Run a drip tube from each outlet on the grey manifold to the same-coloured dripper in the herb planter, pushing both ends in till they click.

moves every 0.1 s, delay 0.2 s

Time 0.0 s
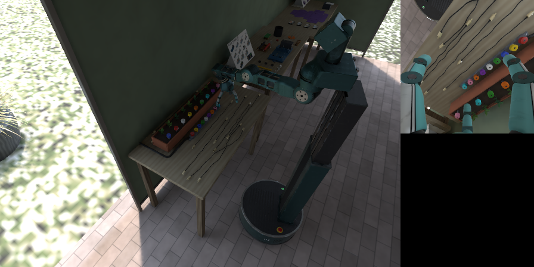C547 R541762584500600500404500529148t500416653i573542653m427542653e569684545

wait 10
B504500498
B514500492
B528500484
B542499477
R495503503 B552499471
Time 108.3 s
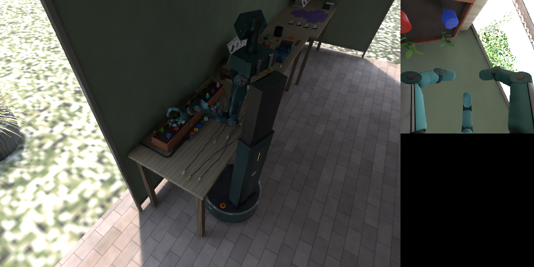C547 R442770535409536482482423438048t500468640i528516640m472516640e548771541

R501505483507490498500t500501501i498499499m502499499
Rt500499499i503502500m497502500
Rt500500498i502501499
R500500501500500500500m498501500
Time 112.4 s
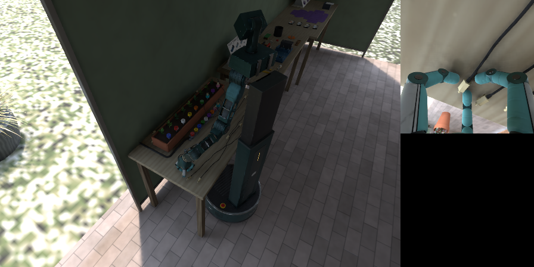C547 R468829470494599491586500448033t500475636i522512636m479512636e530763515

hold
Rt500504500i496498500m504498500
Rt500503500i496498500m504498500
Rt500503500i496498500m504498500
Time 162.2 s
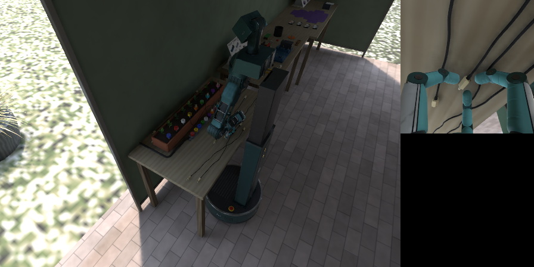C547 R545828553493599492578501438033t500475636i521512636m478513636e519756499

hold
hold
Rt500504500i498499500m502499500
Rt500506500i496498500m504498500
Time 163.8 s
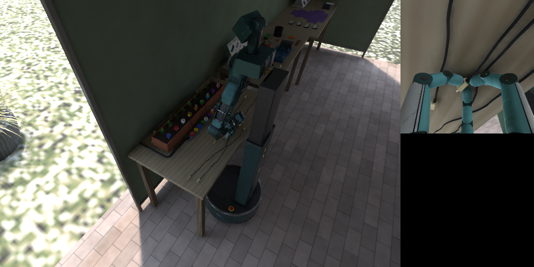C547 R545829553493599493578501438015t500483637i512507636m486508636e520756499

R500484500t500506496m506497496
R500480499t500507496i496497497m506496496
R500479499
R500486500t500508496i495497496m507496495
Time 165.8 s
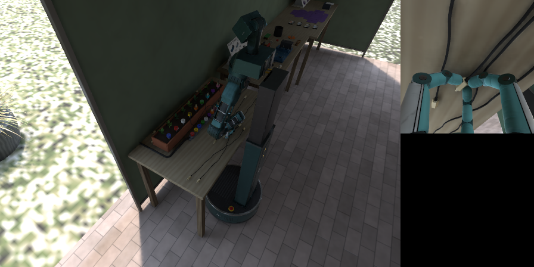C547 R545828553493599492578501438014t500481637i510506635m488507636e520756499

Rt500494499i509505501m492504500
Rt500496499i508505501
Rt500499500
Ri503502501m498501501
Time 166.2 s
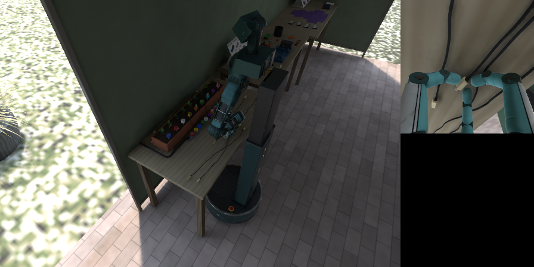C547 R545828553493599492578501438025t500476636i516509635m483510636e520756499

hold
R500499500
R500491499
R500483497
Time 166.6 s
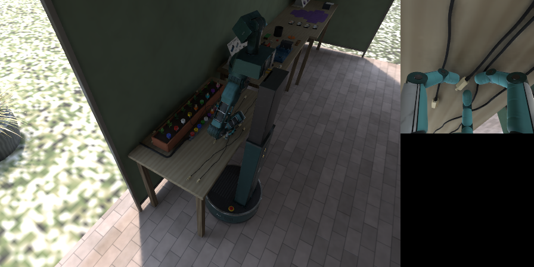C547 R545828553493599492578501438033t500475636i521512636m479512636e520756499

R499478496
R499478497
R499478497
R500480497
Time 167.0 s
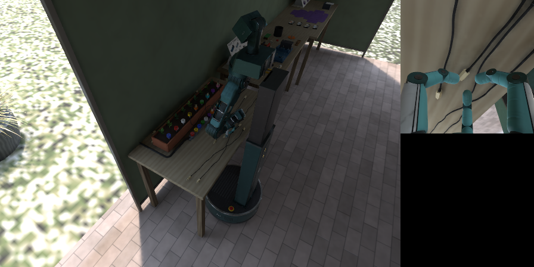C547 R545821552493600493578501438033t500475636i521512636m479512637e517755499

R500487498
hold
hold
hold
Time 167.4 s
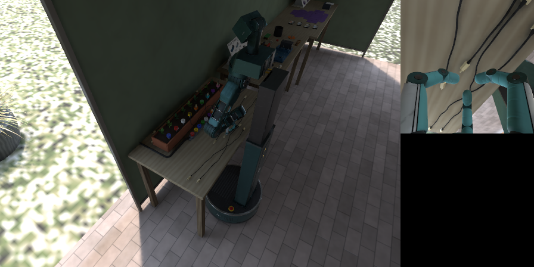C547 R544814551493600493578501438033t500475636i522512636m479512637e514753499

R500514503500506500500
R499527506500511500500
R498530505500509500500
R499525503
R499518501
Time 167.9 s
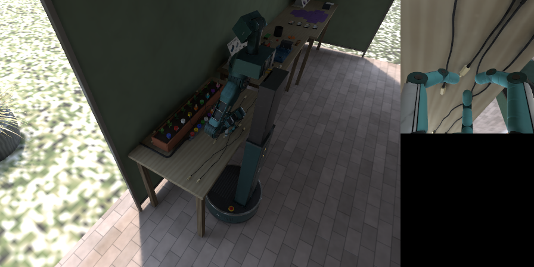C547 R544820552492599493573501432033t500475636i522512636m479512637e516753498

R500512501
R500508501
R500505500
hold
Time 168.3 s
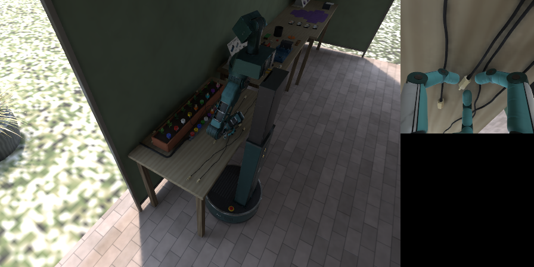C547 R544828553492599493571501430033t500475636i522512636m479512637e518754497

hold
Rt500504500i499499502m503499500
Rt500506500i497498502m504497500
Ri497498501
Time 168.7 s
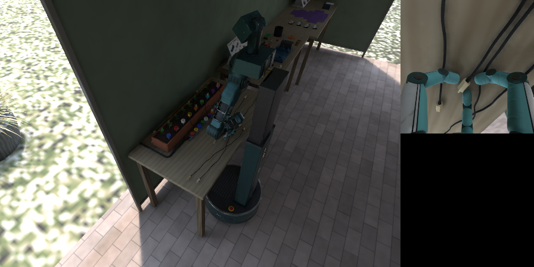C547 R544829553493600494571501429033t500475636i521512635m479512637e518754497

Rt500504500i496498501m505497500
Rt500503500i501501501m505497500
Rt500503500i502501501
Rt500501500m505497500
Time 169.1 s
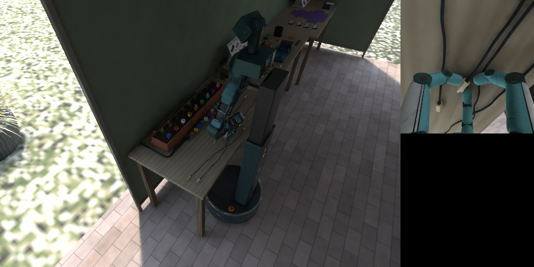C547 R544829553493600494571501429023t500481637i519511636m483510637e518754497

Rt500502498i495497498m505497496
Rt500502498
R499499500
R499495500t500503498i496498499m504497497
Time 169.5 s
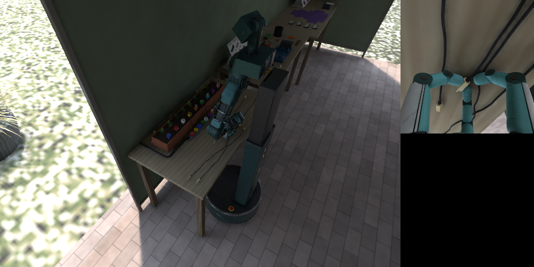C547 R544829553493600494571501430020t500483636i518510635m486508637e518754497

R500489500i497498499m505497497
R500484500t500504498i497498499m506497497
R500480500t500505498i496498498m507496496
R500479499t500506497i496498498m507496495
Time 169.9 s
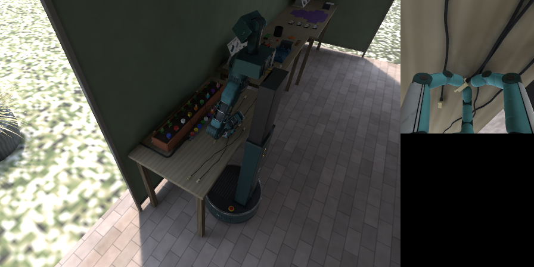C547 R544826553492599493571501430016t500482636i514508634m487507636e518754497

R500486499t500507496i495497497m508496494
hold
Rt500508496i495497497m509495494
Rt500509495m509495493
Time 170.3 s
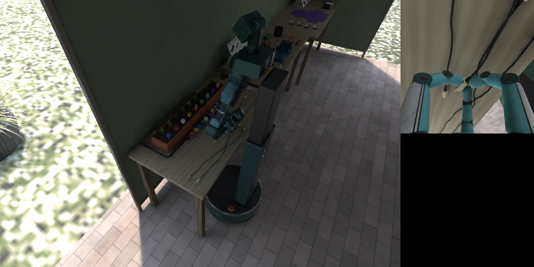C547 R544819553492600493571501429014t500482636i512507633m488507636e517753496

hold
Rt500510494i496498497m510494492
R500502500t500511493m511493491
R500507501
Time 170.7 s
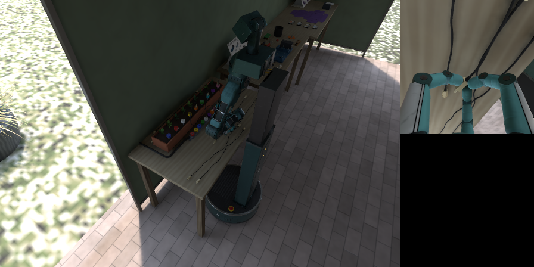C547 R544819553492599493571501430011t500482637i509505631m489507636e517753496

R500513501t500511492i498499499m512492489
R499516500t500512492i498499499m513492488
R499516499i497498499m514491488
R500513500t500513491m514491487
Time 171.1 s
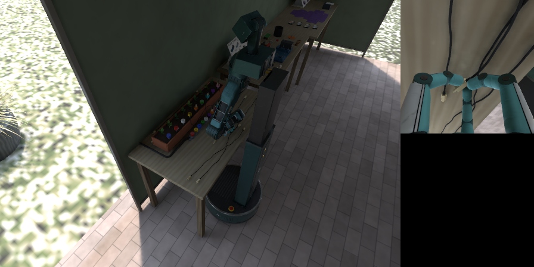C547 R544823553492599493571501430010t500483636i508505631m488507636e518753496

R500510500t500509494i498499499m511493491
R500505500t500503499i500500499m503498498
Rt500499500i501501500m499500500
Rt500498500i502501500m499501500
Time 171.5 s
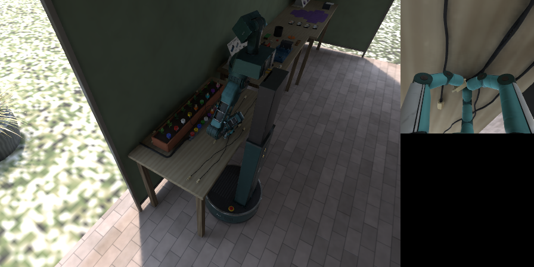C547 R544828553492599493571501430009t500483637i507504631m488507636e518754497

Rt500497500i503502501m498501500
Rt500497500i503502501m498501500
Rt500494500i507504502m493504500
Ri509505504m492505500
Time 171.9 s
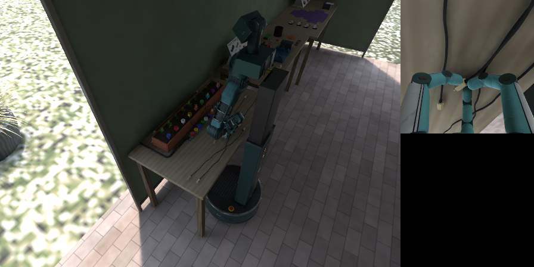C547 R544828553492599493571501430014t500480637i509505631m487508636e518754497

Ri509505504
Ri507504503
Ri504502502
hold
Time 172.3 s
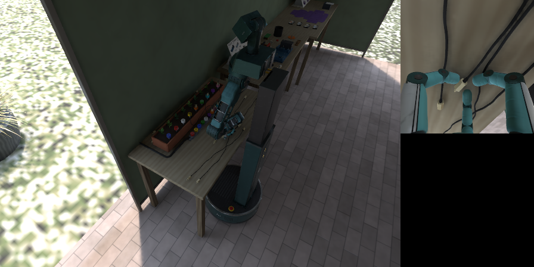C547 R544828553492599493571501430030t500475637i518511635m479512636e518754497

R500498500i501501501
R500491499
R499483498
R499478497
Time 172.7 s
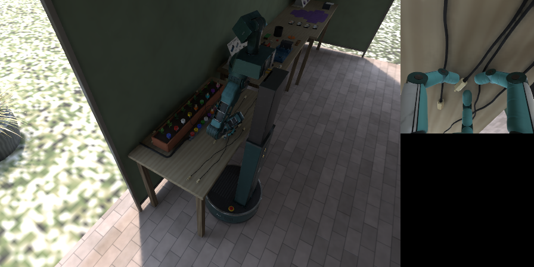C547 R544828553492599493571501430033t500475637i521512636m478512636e518754497

R499478496
R499478497
R499480497
R500488498
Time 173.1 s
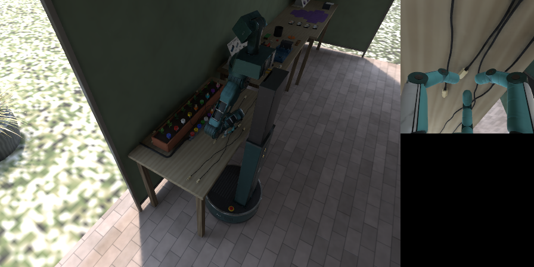C547 R543819552493600494571501430033t500475637i521512636m478512636e515752496

hold
hold
hold
R498513502500504500500
R495526504500508500500
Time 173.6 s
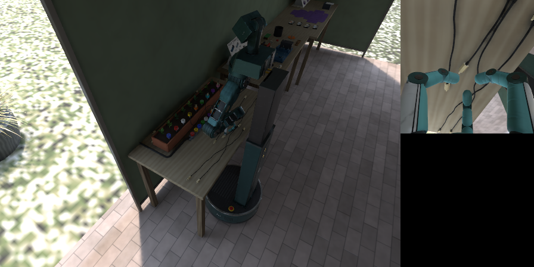C547 R543814551492599493571501430033t500475637i521512636m478512636e512751497

R495529503500507500500
R498525501
R499518501
R499513501
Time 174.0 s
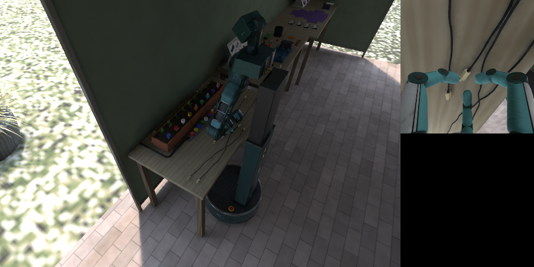C547 R542823552492599494565501424033t500475637i521512636m478512636e518751492

R499508500
R500505500
hold
hold
